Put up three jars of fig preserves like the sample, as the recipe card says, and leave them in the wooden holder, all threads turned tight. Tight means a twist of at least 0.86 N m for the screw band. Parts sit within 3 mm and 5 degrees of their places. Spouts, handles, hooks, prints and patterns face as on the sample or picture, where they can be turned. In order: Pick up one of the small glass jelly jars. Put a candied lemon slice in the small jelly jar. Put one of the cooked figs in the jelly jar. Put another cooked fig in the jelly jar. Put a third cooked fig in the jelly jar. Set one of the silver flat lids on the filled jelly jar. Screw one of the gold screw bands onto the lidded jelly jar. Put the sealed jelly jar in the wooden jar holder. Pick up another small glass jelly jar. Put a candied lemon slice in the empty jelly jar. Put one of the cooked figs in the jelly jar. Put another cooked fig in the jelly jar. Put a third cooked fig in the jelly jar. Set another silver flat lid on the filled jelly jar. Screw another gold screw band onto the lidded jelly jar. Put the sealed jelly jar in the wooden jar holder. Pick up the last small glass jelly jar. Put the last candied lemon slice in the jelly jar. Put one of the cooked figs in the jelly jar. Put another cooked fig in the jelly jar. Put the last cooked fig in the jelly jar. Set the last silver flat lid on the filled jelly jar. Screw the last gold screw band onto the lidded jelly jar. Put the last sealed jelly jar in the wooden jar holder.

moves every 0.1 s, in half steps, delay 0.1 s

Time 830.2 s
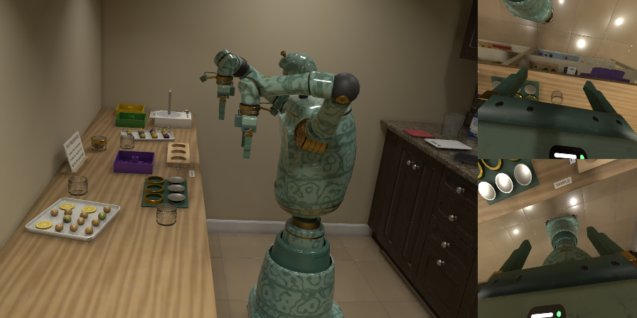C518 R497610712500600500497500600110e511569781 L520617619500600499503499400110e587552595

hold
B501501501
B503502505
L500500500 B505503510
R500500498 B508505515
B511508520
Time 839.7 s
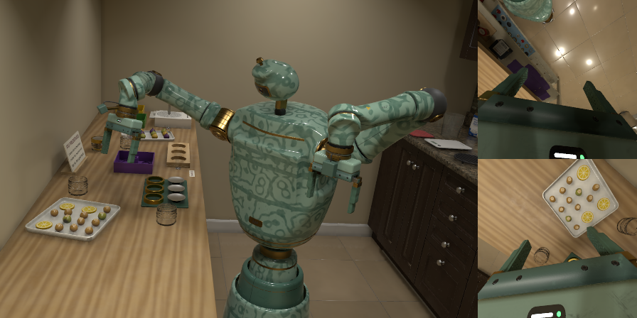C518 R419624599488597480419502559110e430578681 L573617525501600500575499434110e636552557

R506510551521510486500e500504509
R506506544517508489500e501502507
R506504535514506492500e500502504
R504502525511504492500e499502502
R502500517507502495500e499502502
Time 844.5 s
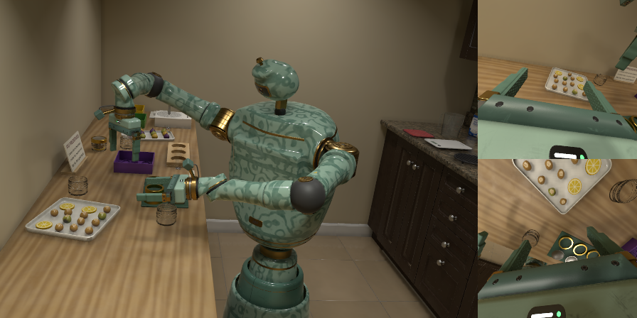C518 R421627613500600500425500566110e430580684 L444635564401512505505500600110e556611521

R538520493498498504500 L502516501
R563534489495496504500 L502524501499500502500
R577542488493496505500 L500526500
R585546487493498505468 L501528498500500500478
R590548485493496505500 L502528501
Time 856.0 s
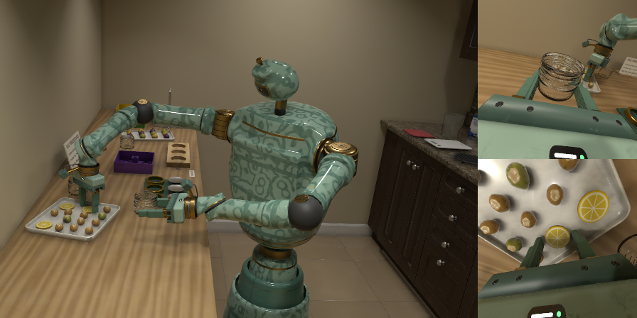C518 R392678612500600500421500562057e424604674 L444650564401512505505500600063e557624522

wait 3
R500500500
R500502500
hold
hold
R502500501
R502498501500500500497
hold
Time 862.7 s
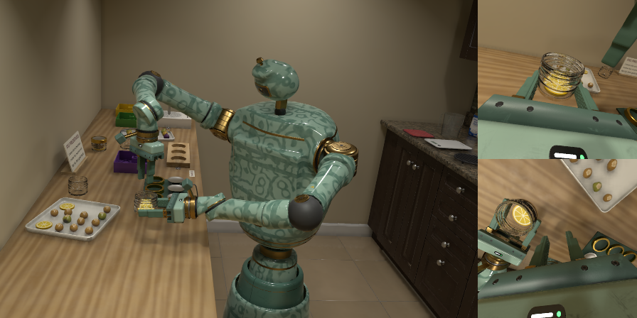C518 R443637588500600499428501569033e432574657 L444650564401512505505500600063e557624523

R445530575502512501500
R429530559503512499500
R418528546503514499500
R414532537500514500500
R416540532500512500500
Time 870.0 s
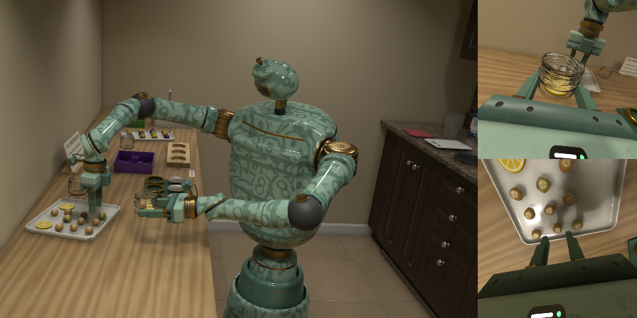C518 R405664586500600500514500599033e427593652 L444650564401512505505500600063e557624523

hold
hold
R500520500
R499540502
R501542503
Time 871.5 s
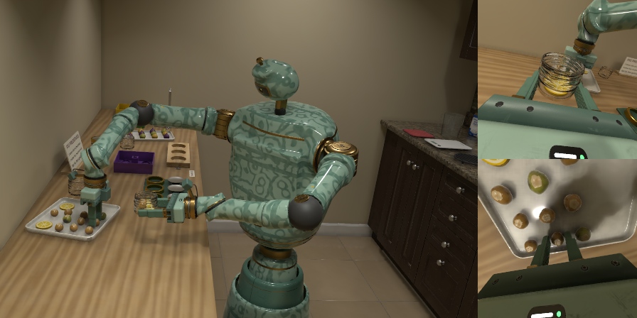C518 R404676586500600500514500599029e426600651 L444650564401512505505500600063e557624523

hold
R502498501500500500497
hold
hold
R499498502
hold
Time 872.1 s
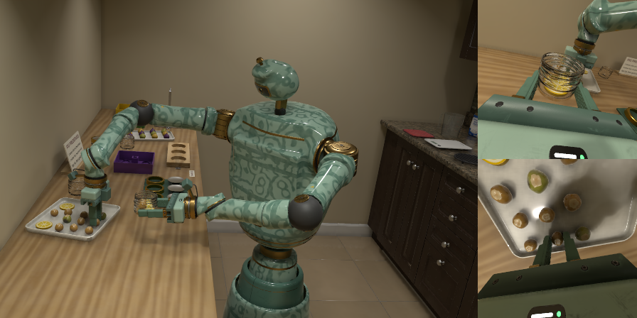C518 R405676586500600500514500599024e426600651 L444650564401512505505500600063e557624523

hold
hold
R503470499
R503440499
R508420498500498500500
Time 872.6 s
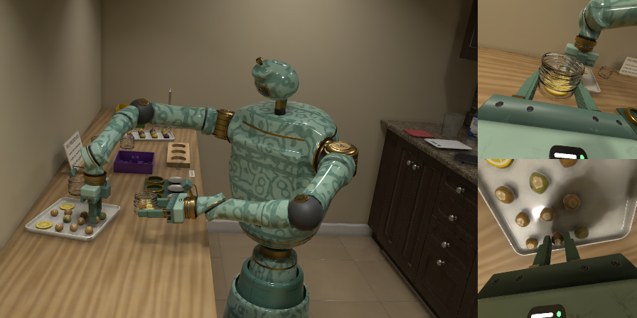C518 R404672586500600500514500599024e426599652 L444650564401512505505500600063e557624523

R519410494500494500500
R536410483500492500500e512446495
R556414473500492500500
R567422468500492500500
R576428466501492498500
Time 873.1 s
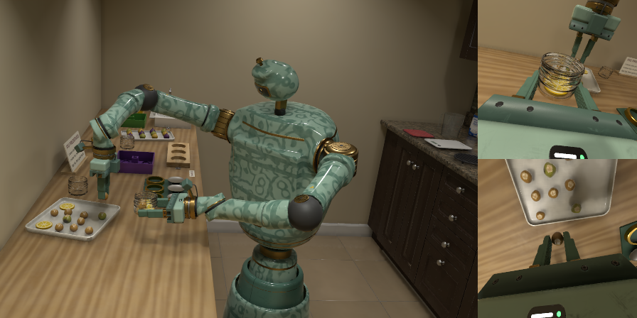C518 R414649581499600499508501600024e429586652 L444650564401512505505500600063e557624522

R578432465501490498500
R580436462500490500500
R587450458500492500500
R592464457500492500500
R591482459500492500500
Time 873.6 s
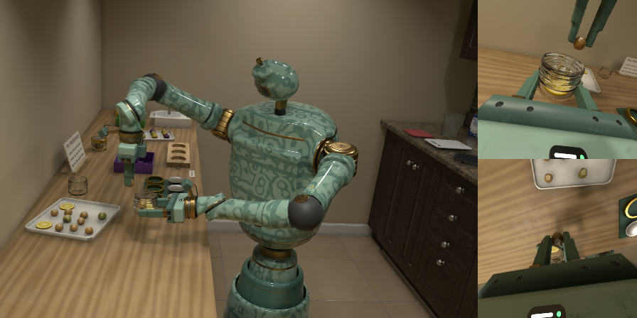C518 R436633571499600500500500600024e436574644 L444650564401512505505500600063e557624522

R585500462501492498500
R556522476499494497500
R524538490
R505530498
R502510501500500500509
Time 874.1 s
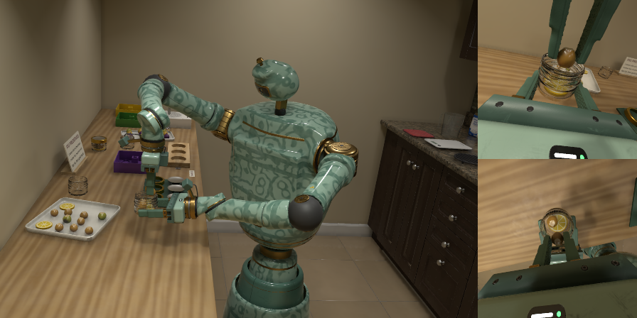C518 R451637564500600500495500600024e441573635 L444650564401512505505500600063e557624522

hold
hold
hold
hold
hold
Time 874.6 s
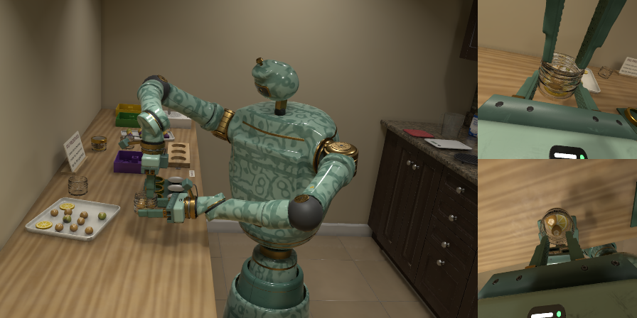C518 R451638564500600500495500600033e441574635 L444650564401512505505500600063e557624522

hold
R474488506500502500500
R444478510500504500500
R422482514500506500500
R409494516500508500500
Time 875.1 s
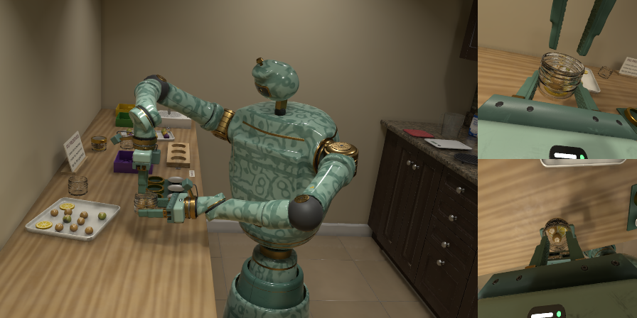C518 R443635565500600500497500600033e440574636 L444650564401512505505500600063e557624522

R404500518499508502500
R401500519499508502500
R404508518500508500500
R409520516500508500500e484542500
R426548514499508502500
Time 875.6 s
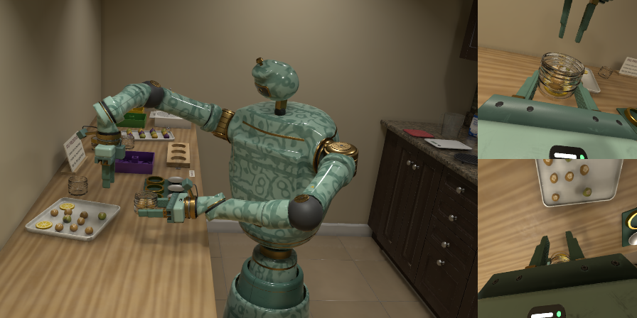C518 R416636570501600500505500600033e435580640 L444650564401512505505500600063e557624522

R446574511501510503500
R465588506501510503500
R480592503499508502500
R486582504499506502500
R489566503500504500500
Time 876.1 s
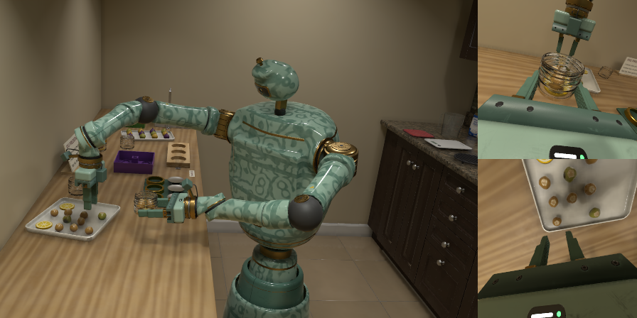C518 R405657572500600500513500599033e432594639 L444650564401512505505500600063e557624522

R495536502
R500510500
R503498499499500502500
hold
hold
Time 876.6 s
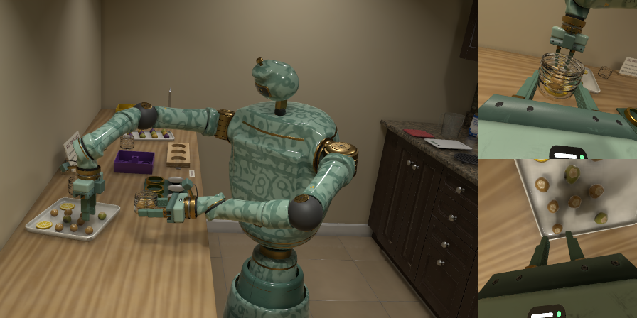C518 R403664572500600500514500599033e431599638 L444650564401512505505500600063e557624522

R499520502
R499540502
R499542502
R502534501
R502528501
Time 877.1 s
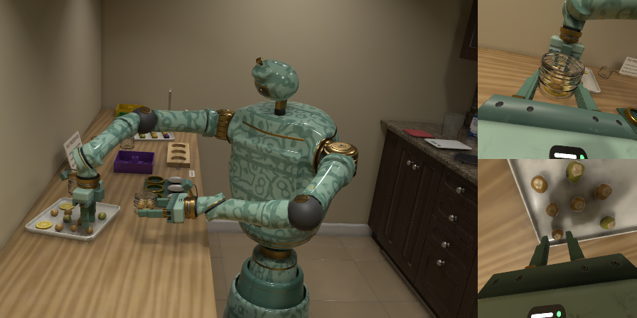C518 R403672572500600500514500599033e431602637 L444650564401512505505500600063e557624522

R502526501
R500514500
hold
hold
R501498503500500500497
R501498503500500500496
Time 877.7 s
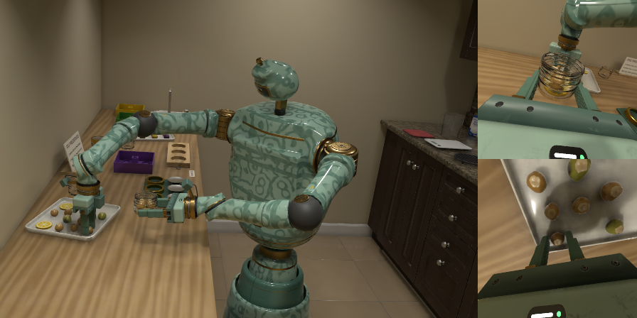C518 R403676572500600500514500599033e431605637 L444650564401512505505500600063e557624522

hold
R502498501500500500497
hold
R500498500500500500497
hold
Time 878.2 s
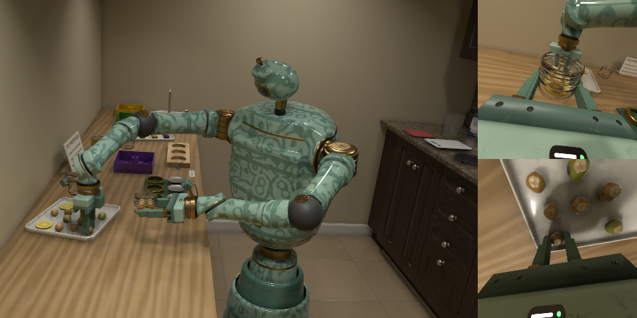C518 R403676572500600500514500599026e431605637 L444650564401512505505500600063e557624522

hold
hold
hold
R502474501500500500497e501480503
R504446500500500500496e502464505
R519430499500498500509
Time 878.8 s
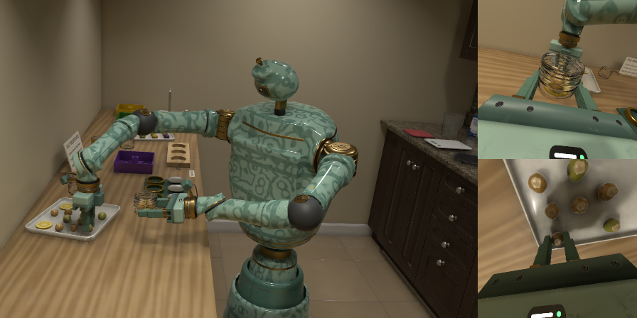C518 R403673572500600500514500599023e431604637 L444650564401512505505500600063e557624522

R535426499500496500509
R548422496500494500500
R553420495500492500500
R558418493501490498500
R560418494501490498500
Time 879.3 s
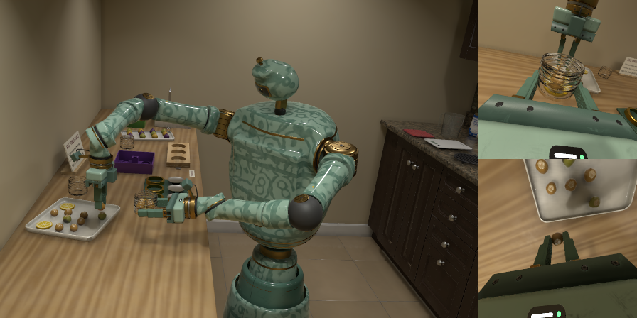C518 R414652571499600499509501600022e431591641 L444650564401512505505500600063e557624523

R562420495501490498500
R566426495500490500500
R577438492500490500500
R584456491501490498500
R587480491501492498500
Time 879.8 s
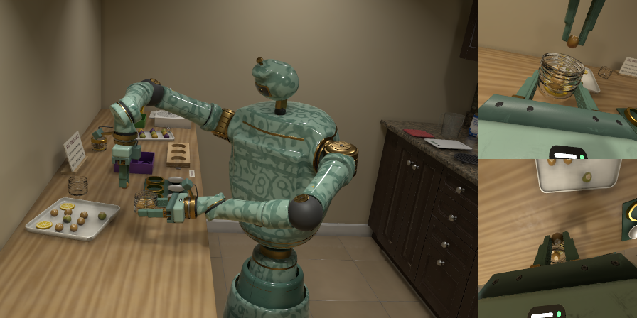C518 R432633569499600499499501600023e435579642 L444650564401512505505500600063e557624523

R580500491500492500500
R550522496
R521534500e498508495
R504526500e498506499
R500510500500500500510
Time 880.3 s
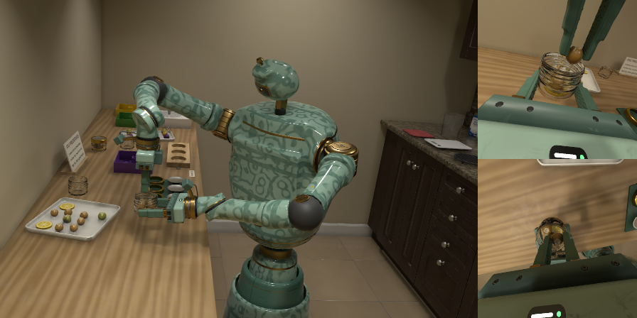C518 R446637568500600500495500600023e438576639 L444650564401512505505500600063e557624523

R502500501
hold
hold
hold
hold
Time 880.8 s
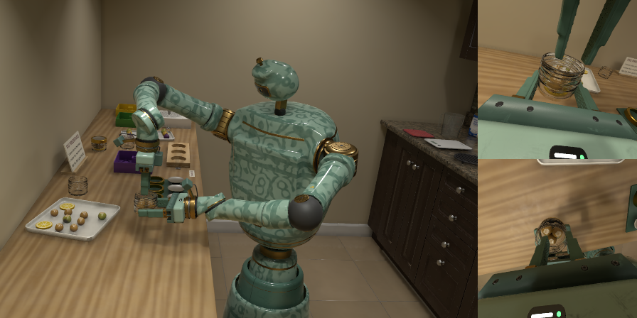C518 R446638568500600500495500600033e438576639 L444650564401512505505500600063e557624522

R502488501
R502480501
hold
R500494500
hold
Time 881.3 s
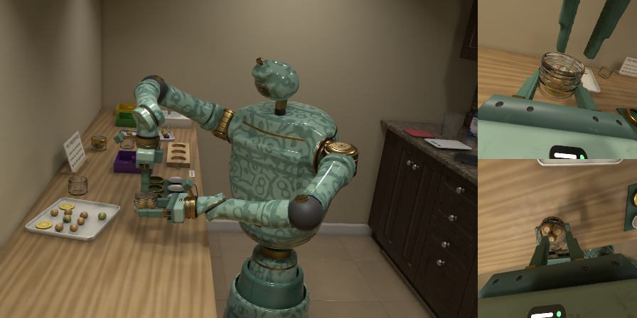C518 R446635568500600500495500600033e438575639 L444650564401512505505500600063e557624522

hold
hold
B496496502
B489490506
B481483511
R502496508498500499500 B474478515
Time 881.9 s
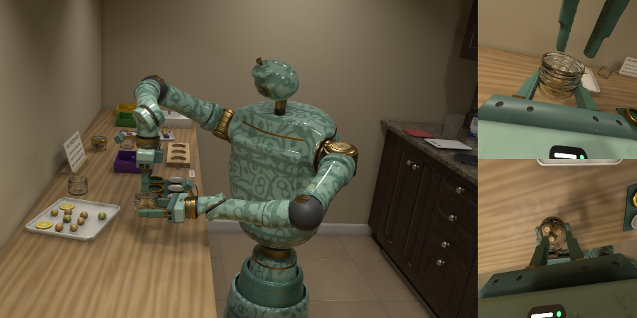C518 R447635569500600500494500600033e438575641 L445650565401512504504500600063e558624525

B469473518
B466469520
B463466521
B462466522
B464468520
